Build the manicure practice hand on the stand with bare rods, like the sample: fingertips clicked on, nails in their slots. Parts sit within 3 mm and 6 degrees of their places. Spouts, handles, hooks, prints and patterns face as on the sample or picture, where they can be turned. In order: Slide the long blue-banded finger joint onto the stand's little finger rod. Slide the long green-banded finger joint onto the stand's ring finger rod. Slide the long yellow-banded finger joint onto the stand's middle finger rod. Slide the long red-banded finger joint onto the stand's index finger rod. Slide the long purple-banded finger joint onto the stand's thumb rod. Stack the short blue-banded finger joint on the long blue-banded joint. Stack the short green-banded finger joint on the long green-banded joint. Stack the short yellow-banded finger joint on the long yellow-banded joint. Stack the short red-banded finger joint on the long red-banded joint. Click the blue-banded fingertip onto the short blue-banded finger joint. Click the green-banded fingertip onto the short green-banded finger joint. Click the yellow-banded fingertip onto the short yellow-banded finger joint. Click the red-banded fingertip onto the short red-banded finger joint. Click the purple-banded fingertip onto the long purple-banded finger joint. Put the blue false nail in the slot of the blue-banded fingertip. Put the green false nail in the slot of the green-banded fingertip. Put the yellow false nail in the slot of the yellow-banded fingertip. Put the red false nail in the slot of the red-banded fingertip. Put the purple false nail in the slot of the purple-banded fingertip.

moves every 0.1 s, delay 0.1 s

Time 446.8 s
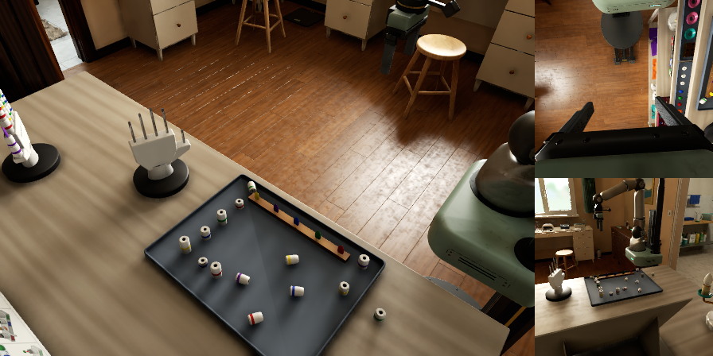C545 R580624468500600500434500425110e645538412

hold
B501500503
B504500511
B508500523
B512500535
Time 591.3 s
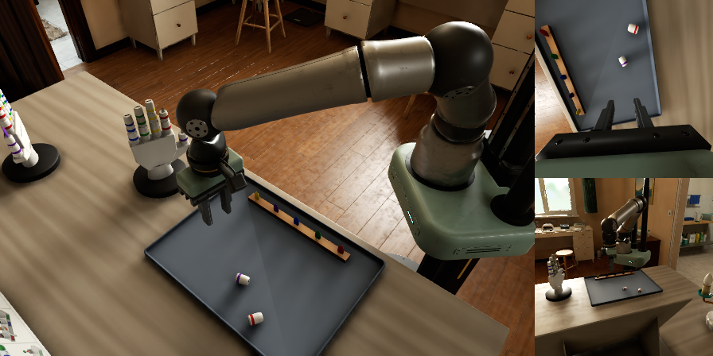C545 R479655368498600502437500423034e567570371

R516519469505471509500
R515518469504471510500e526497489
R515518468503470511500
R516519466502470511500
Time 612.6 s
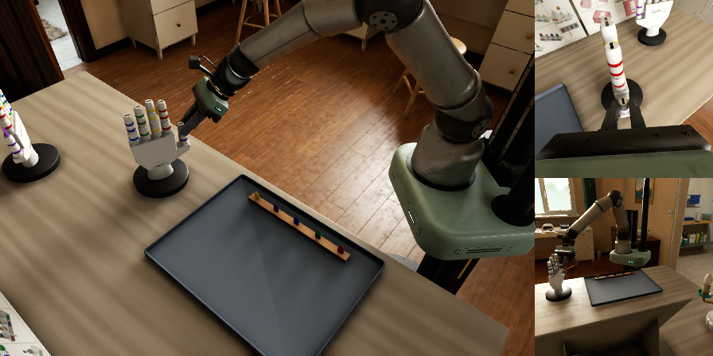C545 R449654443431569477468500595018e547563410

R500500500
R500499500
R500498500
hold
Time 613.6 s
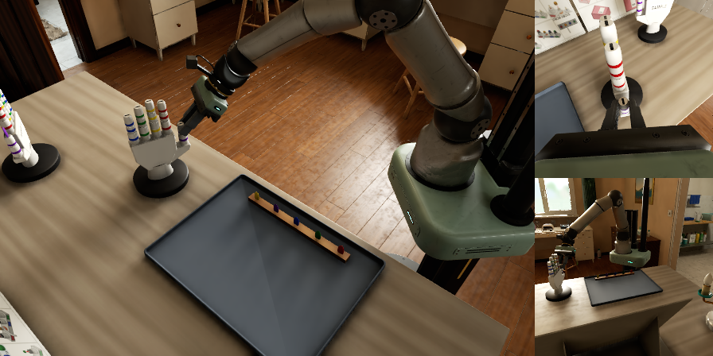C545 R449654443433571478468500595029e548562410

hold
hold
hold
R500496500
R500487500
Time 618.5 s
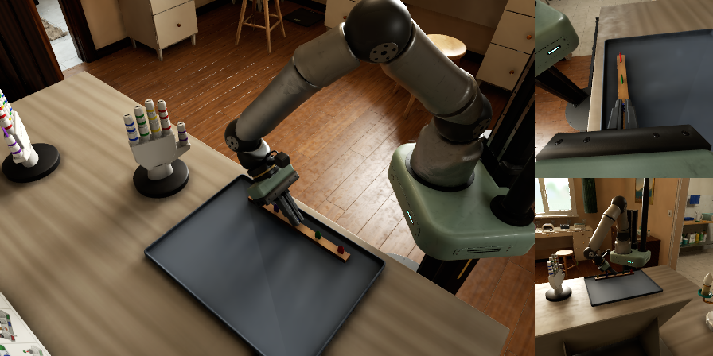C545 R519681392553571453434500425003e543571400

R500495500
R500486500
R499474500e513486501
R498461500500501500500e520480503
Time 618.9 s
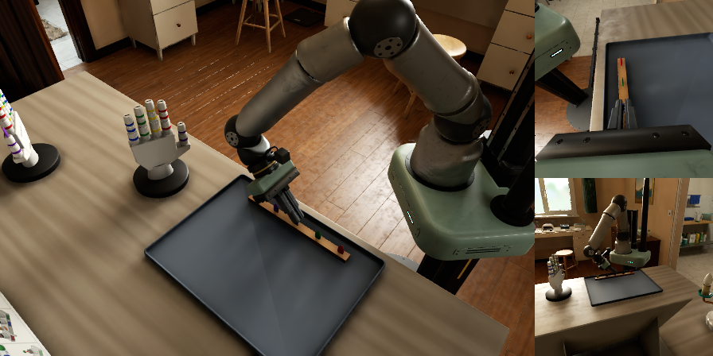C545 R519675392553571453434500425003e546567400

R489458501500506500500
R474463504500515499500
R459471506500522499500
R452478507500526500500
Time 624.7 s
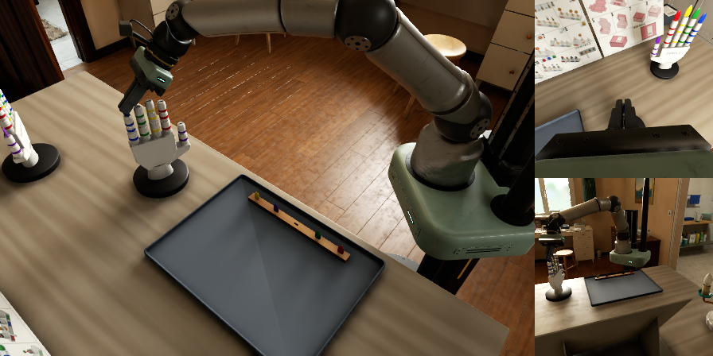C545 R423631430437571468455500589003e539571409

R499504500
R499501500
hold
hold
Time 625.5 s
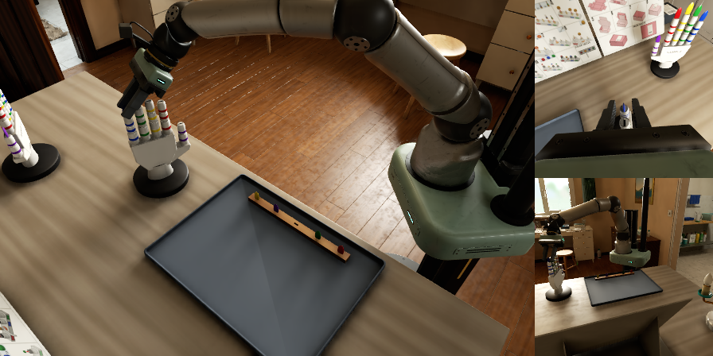C545 R423631430437571468455500589030e539571409

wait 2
R500495500
R500485500
R507477496500497500500e507493500
R519476490500490500500e513487501
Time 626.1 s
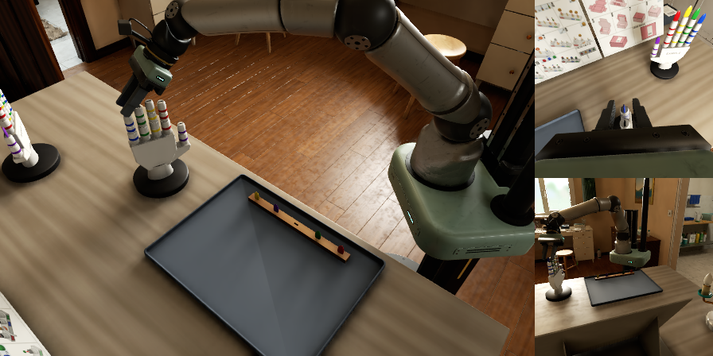C545 R423627430437571468454500589030e541569409

R531488484500483500500e516483503
R541508480500478500500e516483505
R547522477500475500500e514487504
R549525476500474500500
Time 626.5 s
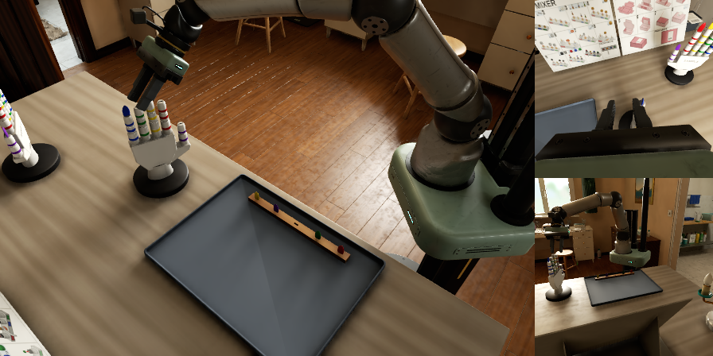C545 R441627421450571450428499570030e548562411

R549525476500474499500
R550525477500474499500
R550525478500474499500
R550525478500474499500e502498498
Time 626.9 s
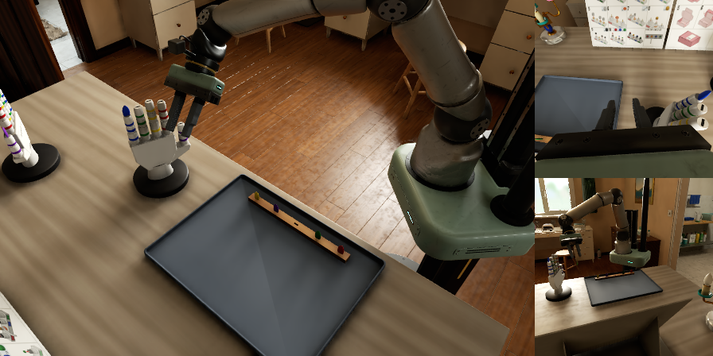C545 R462637410473571435407499537030e552559412

R550526478500474499500e501500495
R550526479500473499500e501501495
R550525480500474499500e501501495
R550525480500474500500e502501493
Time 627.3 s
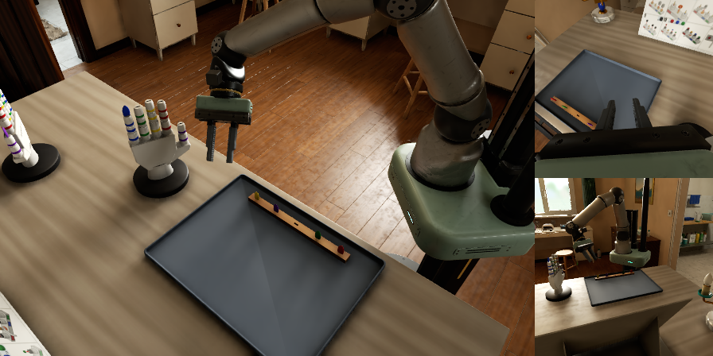C545 R481647401497571429400500504030e553558410

R550525480500474500500e502501491
R550525481500474499500e501502489
R550524482500474499500e501503487
R549524482500474500500
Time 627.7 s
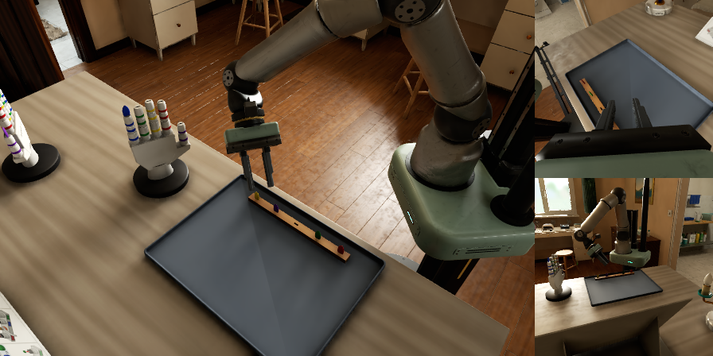C545 R506659391528571435408500460030e554559405

R548524482500475500500
R547524484501475500500
R540520486501479499500
R528514490500485499500
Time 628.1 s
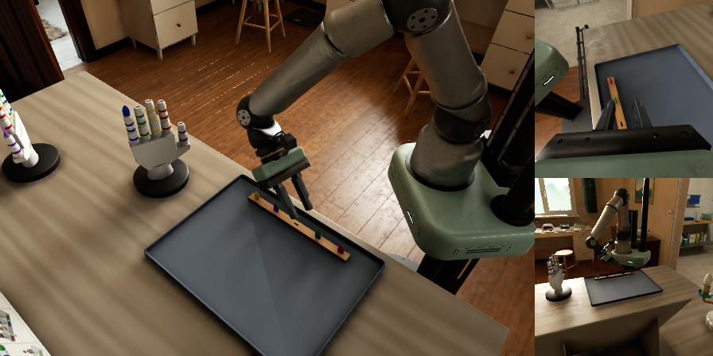C545 R524668384547571448426500433030e555560399

R516508495500491500500
hold
hold
hold
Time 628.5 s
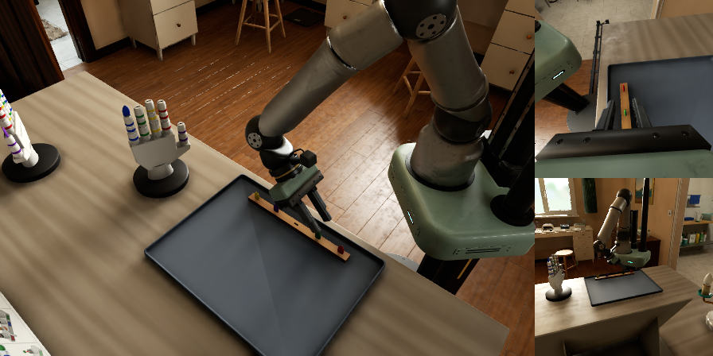C545 R530671382553571454434500425030e556560397

hold
hold
R500506500
R500512500
R499517500
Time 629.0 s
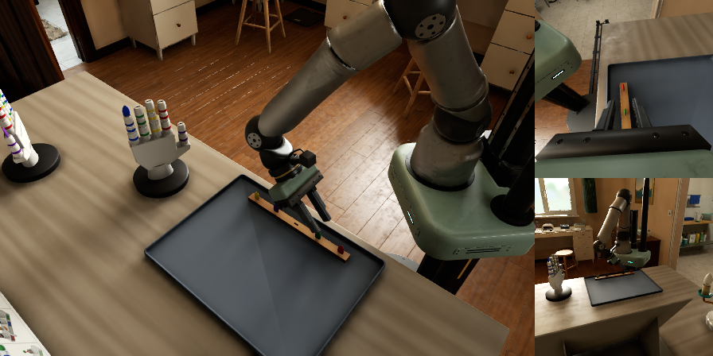C545 R530673382553571454434500425030e554562397

R499520500e488513492
R500517500
R500511500
hold
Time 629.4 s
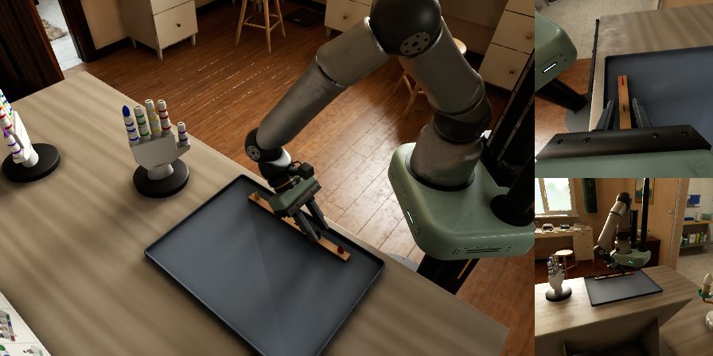C545 R530681382553571453434500425030e550566395

R500502500
hold
hold
R500499500500500500470
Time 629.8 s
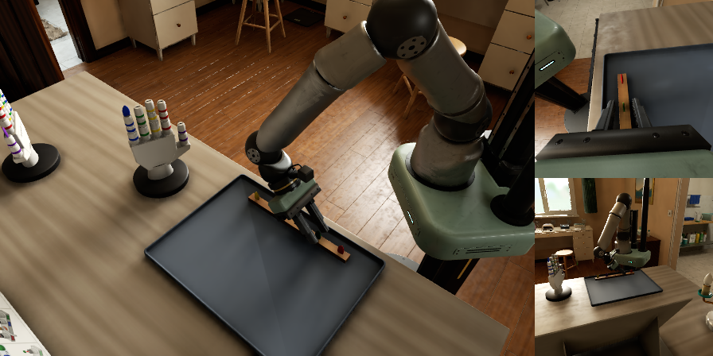C545 R530681382553571453434500425030e550567394

hold
R500500500
hold
hold
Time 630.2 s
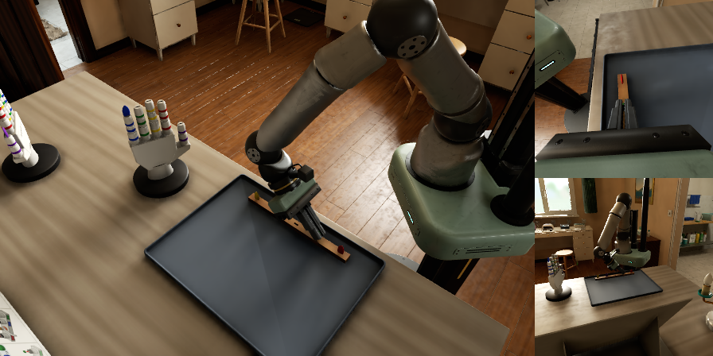C545 R530681382553571453434500425003e550567395

hold
R500499500
R500490500
R499479501
R491468504500505500500
R481461507500511500500
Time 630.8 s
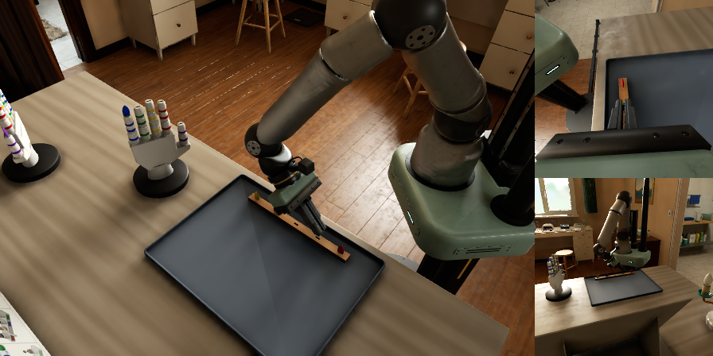C545 R528673383551571452432500427003e554562397

R469464513500517500500
R459472516500522500500e500495514
R453476518499525500500e497498513
R453476519499526500500e497498514
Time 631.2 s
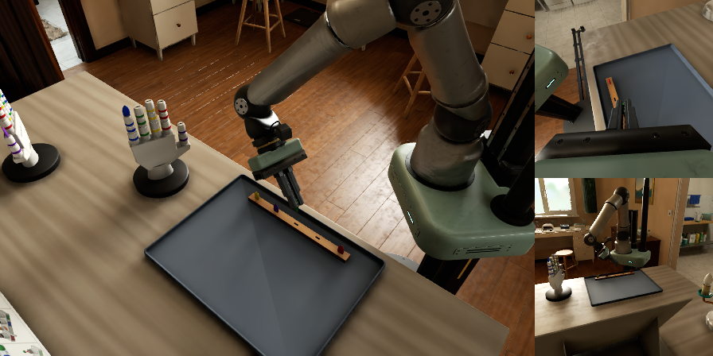C545 R512659390534571438412500452003e556558404

R453475520500526500500e498497513
R453475519500526500500e499497511
R453476520500526500500e499498510
R454476521500525501500e499499508
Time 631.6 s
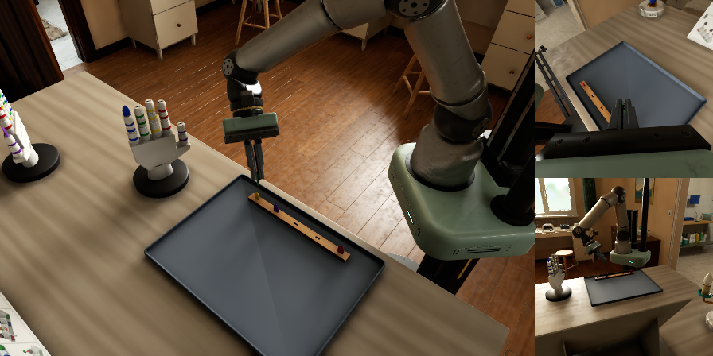C545 R491648399508571430401501490003e555557410

R454476521500525501500
R453476522500526500500
R453476522500526500500
R453476522500526501500
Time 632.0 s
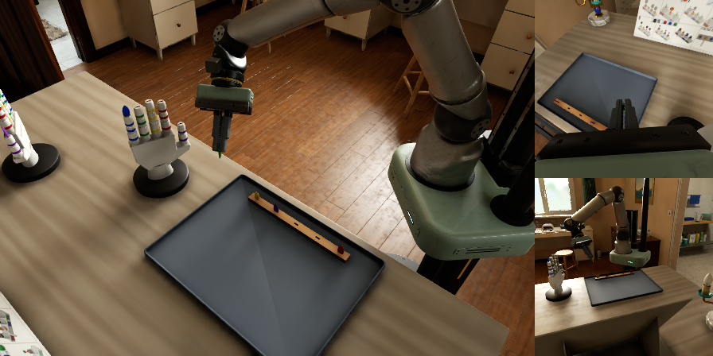C545 R468636411477571433406501533003e555557412

R453475523500526501500
R453476524500526501500e494505497
R453478524501526501500
R453481524501526500500
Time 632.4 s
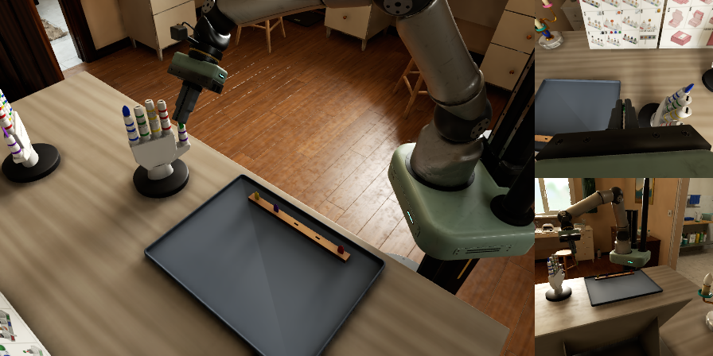C545 R450627420456571445422500563003e552559412

R452486526500527500500
R454493525500526501500
R464497518501520501500
R477499512501513501500
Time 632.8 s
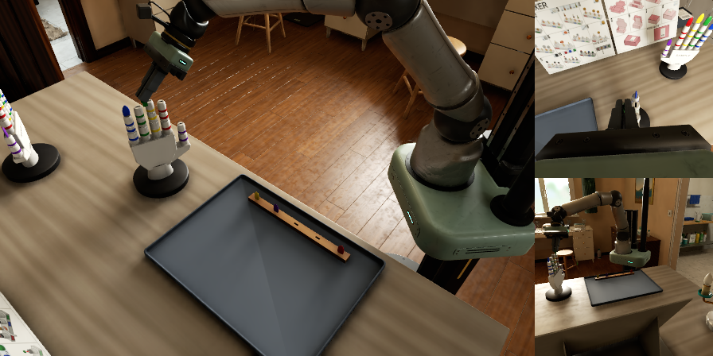C545 R431622431439571464450501586003e546564410

R489501506500507501500
hold
R500501500
hold
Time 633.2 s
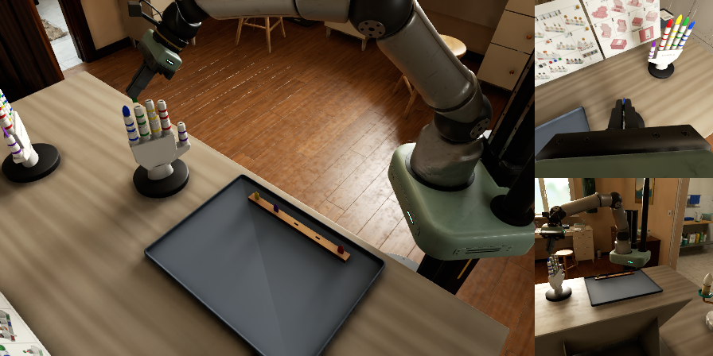C545 R428622433437570468455500589003e545565410

hold
R500505500e497503496
R500509500e497504496
R500508499
R501505500
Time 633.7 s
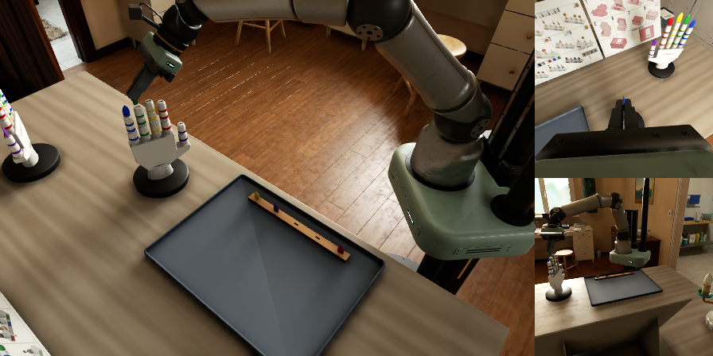C545 R428625433437570468455500589003e544566409

R500504500
R500505500
hold
hold
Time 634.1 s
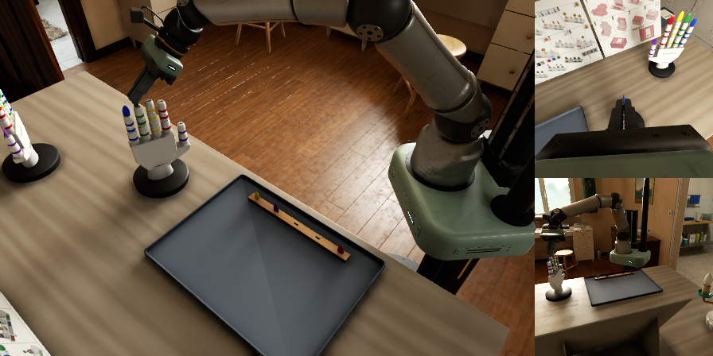C545 R429625433436570468455500589003e544566409

R500502500501500498500
R499500500
R499499499
R499500499
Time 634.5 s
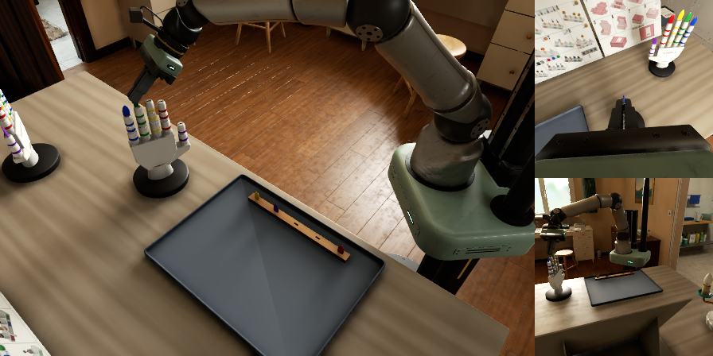C545 R428625433437571468455500589003e544567409

R500503499
R500505500
R500505500
hold
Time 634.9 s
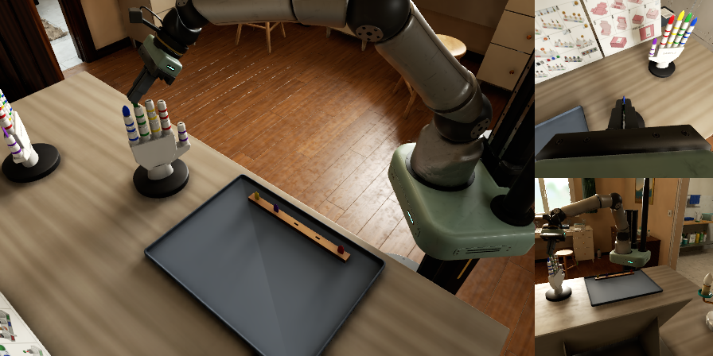C545 R428625432436570468455500589003e544566409

hold
R500502500
R500500500
R501499501
R501500501
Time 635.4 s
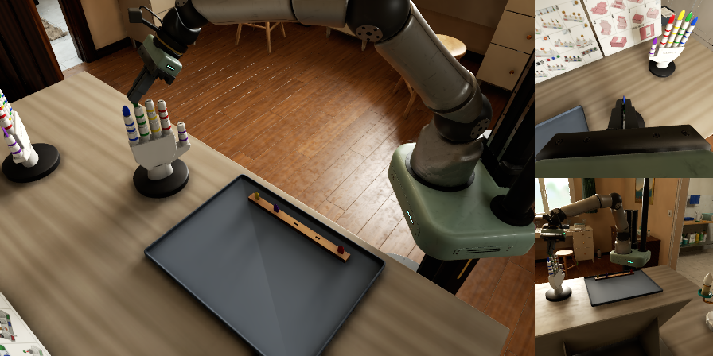C545 R428625433437571468455500589003e544566409

R500502501
R500505500
hold
R499503500
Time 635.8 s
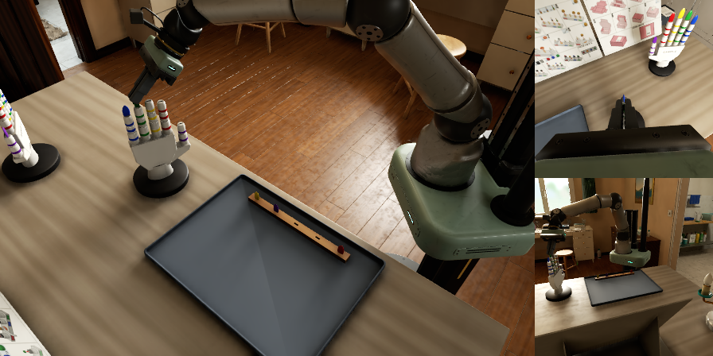C545 R429626433437571468455500589003e544566409

hold
hold
R500505500
R500508500
R499508500
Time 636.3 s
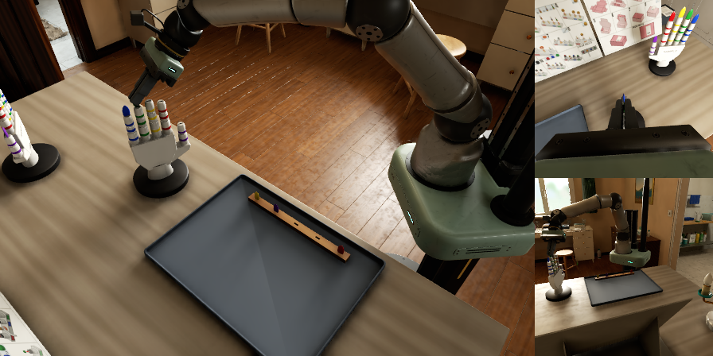C545 R429627433437571468455500589003e544567409

R498508500
R499504500
R499502500
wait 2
R499501500500500500527
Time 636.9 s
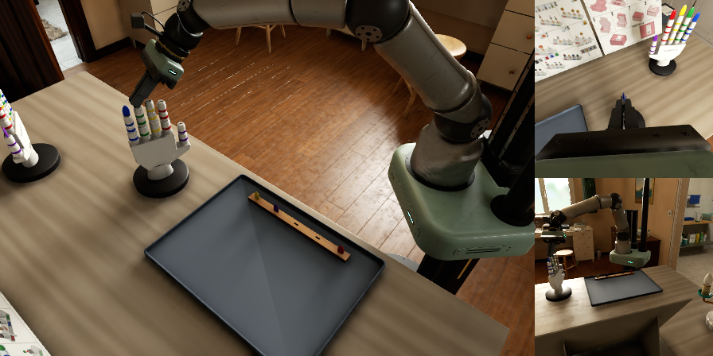C545 R429628433437571468455500589003e543567409

hold
hold
hold
R501500500
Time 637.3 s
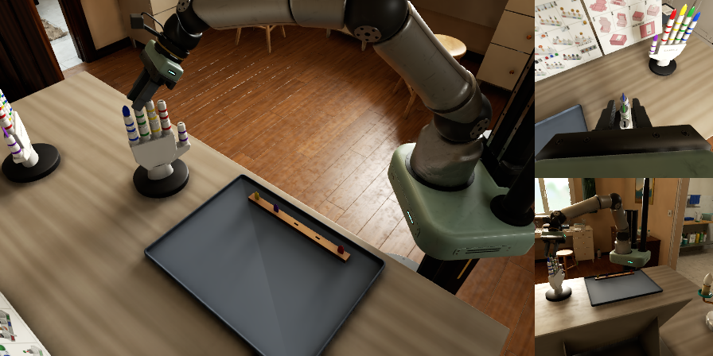C545 R429628433437571468455500589030e543567409

hold
R500495500
R500486500
R508481497500493500500
R521480491500482500500
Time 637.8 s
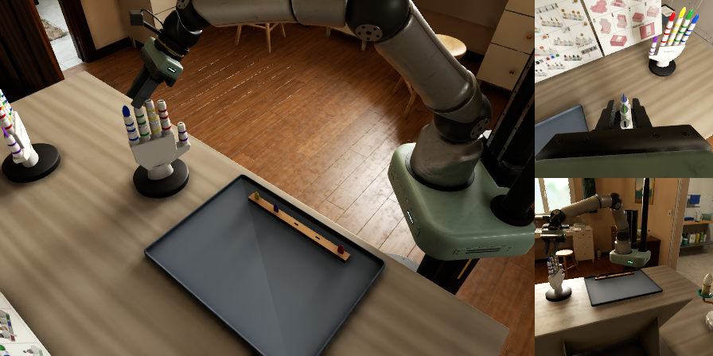C545 R429624432438571467454500589030e545565410

R530487488501474499500e506492512
R535498486501470498500e502496511
R537511485501469498500e498499511
R538522487501468499500e495502510
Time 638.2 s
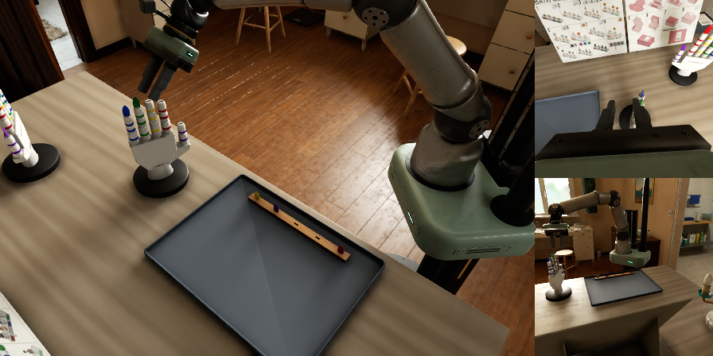C545 R442621427456572447423500564030e546562415

R539530487501468499500e492506507
R539536487501468499500e489509504
R539538488501468499500e488511501
R539539489501468499500e487512499
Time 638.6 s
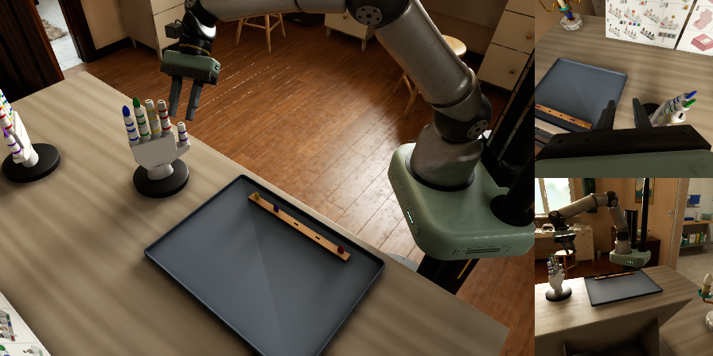C545 R459634421485574434402499521030e543565417

R539539490501468499500e488513496
R539539491501469499500
R538538491502469500500
R537538491502469500500
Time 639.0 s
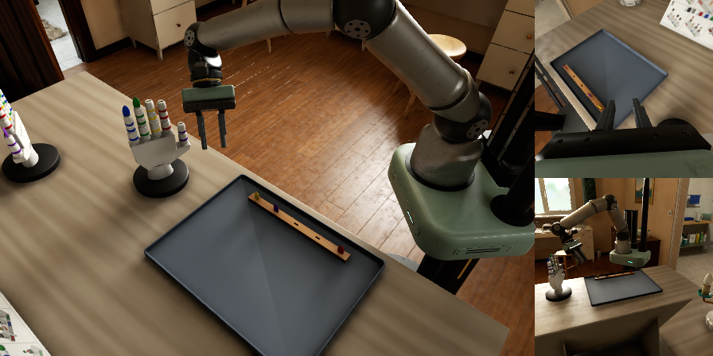C545 R478653416521575438405500468030e539570415

R537537492501469500500
R535536494501470500500
R529529495501475501500
R520521496501483500500e499507486
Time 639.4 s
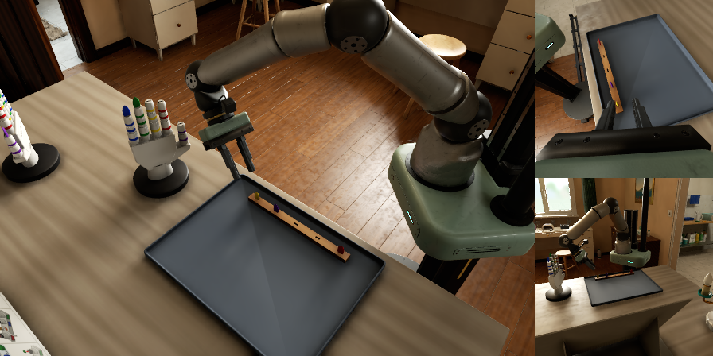C545 R492667413543576451425500434030e536574409

R511511498501490500500
R504505499
hold
hold
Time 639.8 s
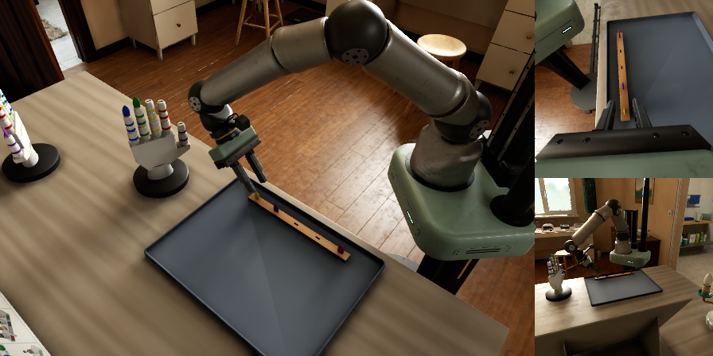C545 R496672412549577458434501425030e536576407

hold
hold
R500505501
R501512501
R501518501
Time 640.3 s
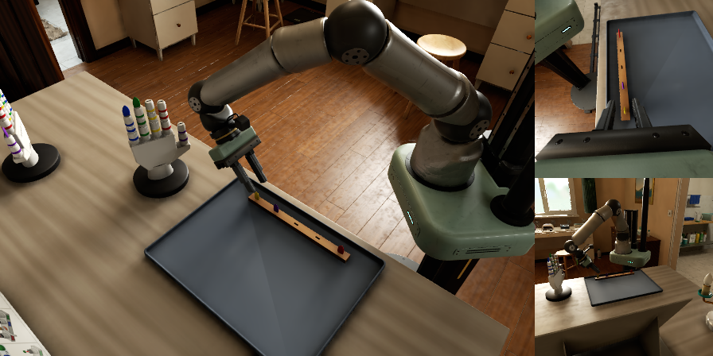C545 R496673412549577458434501425030e535577407

R500520501
R500517500
R500511500
R500505500
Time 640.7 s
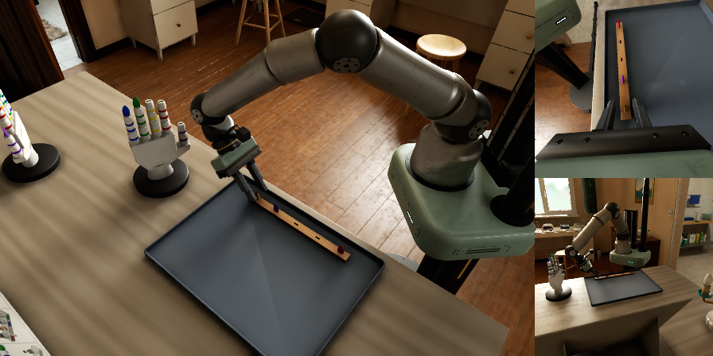C545 R496681412549576458434501425030e533581407

hold
hold
R500500500500500500470
hold
hold
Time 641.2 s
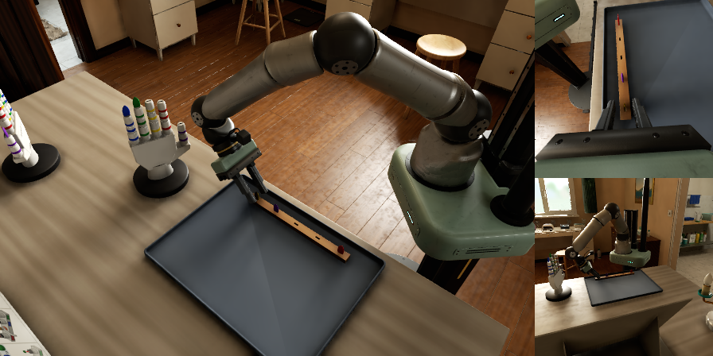C545 R496682412549577458434500425004e532581407

hold
hold
hold
R500498500
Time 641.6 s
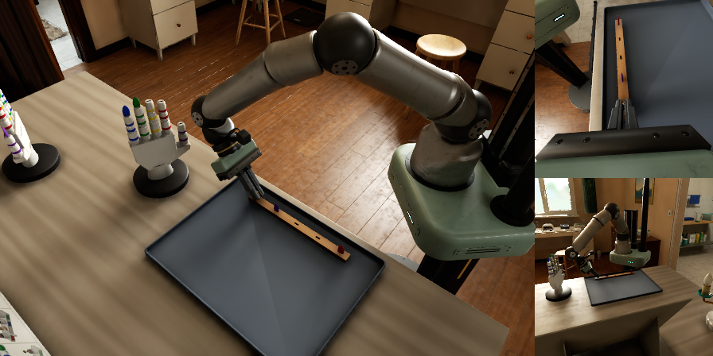C545 R496682412549577458434501425003e532581407

R500490500
R499479500500501500500
R493466501500506500500
R486457503500512500500e512482507
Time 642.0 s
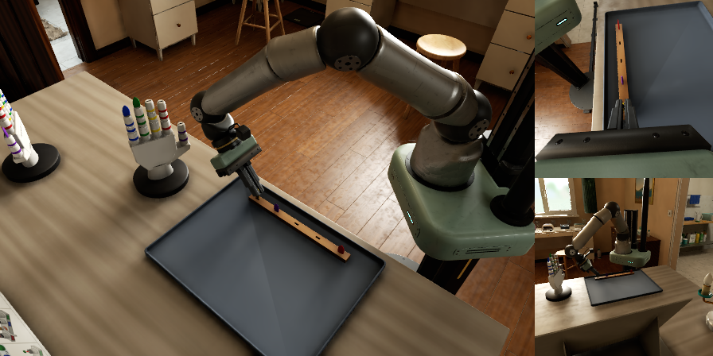C545 R495673412547577456431501427003e536576408

R477456507500521500500e510484510
R469460508499529500500e507487513
R464462510499533500500
R463463510500533500500
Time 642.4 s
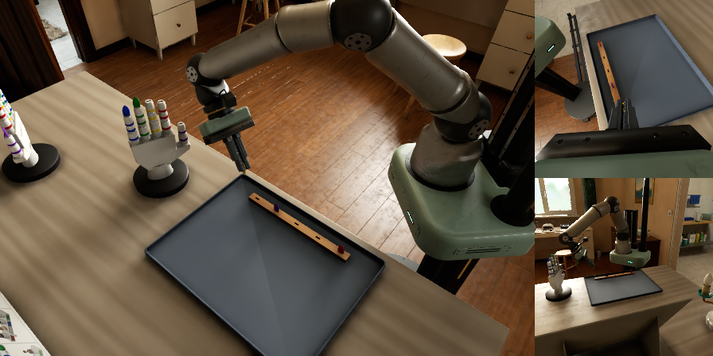C545 R485656415530577443411501454003e539570413

R463462511500533501500
R463462512500533501500
R463462513500533500500
R463463512500533500500
